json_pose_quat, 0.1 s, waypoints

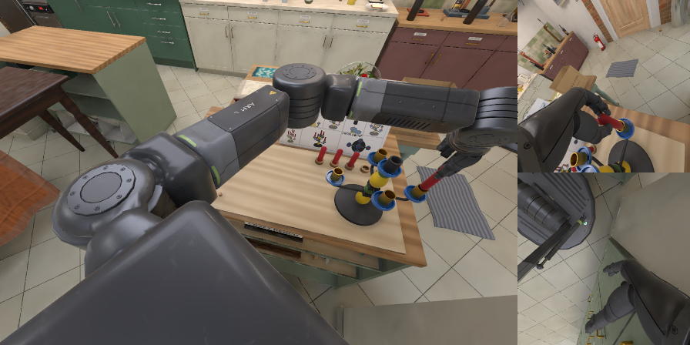R 38 -297 734, -86 -17 -48, 50 -9 -86, 96, tips 15 -12 123, 24 105 124, 6 106 125, -10 40 66, -21 39 60. L 568 -83 1070, 0 -1 -100, -97 26 -1, 14, tips 15 -33 124, 24 -61 125, 6 -62 125, -10 -43 56, -22 -42 51. Base. Head 44 53. Camera 45 50 1452, 43 42 -80, 69 -72 0
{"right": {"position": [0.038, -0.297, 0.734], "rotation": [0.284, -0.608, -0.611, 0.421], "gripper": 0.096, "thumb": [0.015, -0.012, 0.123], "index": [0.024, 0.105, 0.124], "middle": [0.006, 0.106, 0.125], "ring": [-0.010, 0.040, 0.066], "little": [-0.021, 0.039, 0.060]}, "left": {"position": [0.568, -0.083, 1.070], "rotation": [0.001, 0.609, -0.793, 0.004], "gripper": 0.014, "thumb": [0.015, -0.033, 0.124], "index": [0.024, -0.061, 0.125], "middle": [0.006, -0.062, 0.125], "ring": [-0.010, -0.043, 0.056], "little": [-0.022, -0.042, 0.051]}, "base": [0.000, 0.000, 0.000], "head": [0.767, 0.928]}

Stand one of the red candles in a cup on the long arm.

{"right": {"position": [0.038, -0.295, 0.735], "rotation": [0.282, -0.608, -0.611, 0.422], "index": [0.023, 0.106, 0.124], "little": [-0.022, 0.039, 0.061]}, "left": {"position": [0.568, -0.083, 1.058], "rotation": [0.002, 0.605, -0.796, -0.001], "gripper": 0.000, "thumb": [0.015, -0.041, 0.122], "index": [0.023, -0.057, 0.124], "middle": [0.006, -0.057, 0.123], "ring": [-0.011, -0.043, 0.056], "little": [-0.021, -0.040, 0.052]}, "head": [0.753, 0.923]}
